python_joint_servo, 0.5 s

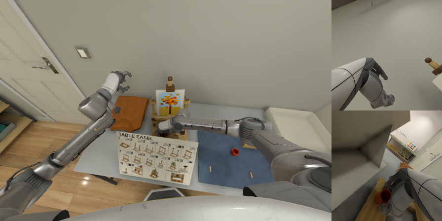R joints 39 34 -72 93 68 -38 -30, 523 -31 50, -1 6 -100, 9 99 5, 31, tips 14 23 134, 26 72 136, 6 69 135, -11 47 61. L joints 19 39 -35 116 -17 -26 59, 663 131 418, 71 -38 -60, -54 26 -80, 28, tips 14 -20 134, 16 -82 135, 7 -47 80, -11 -44 71. Torso joints 883. Base. Camera 130 -8 825, 62 -7 -78, -11 -99 0
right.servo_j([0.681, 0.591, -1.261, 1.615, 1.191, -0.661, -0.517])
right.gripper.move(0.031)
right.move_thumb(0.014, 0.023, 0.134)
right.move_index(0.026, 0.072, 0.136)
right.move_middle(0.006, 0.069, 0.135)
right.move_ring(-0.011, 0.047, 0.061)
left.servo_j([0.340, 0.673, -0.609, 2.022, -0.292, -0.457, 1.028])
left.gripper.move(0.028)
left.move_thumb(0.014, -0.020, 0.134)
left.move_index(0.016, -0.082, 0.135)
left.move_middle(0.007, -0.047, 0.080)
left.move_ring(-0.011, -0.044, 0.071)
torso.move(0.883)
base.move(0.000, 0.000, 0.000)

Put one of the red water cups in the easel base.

right.servo_j([0.680, 0.599, -1.259, 1.625, 1.192, -0.664, -0.514])
right.gripper.move(0.017)
right.move_thumb(0.014, 0.041, 0.130)
right.move_index(0.024, 0.063, 0.134)
right.move_middle(0.006, 0.064, 0.133)
left.servo_j([0.340, 0.674, -0.609, 2.024, -0.292, -0.459, 1.028])
left.move_thumb(0.013, -0.019, 0.134)
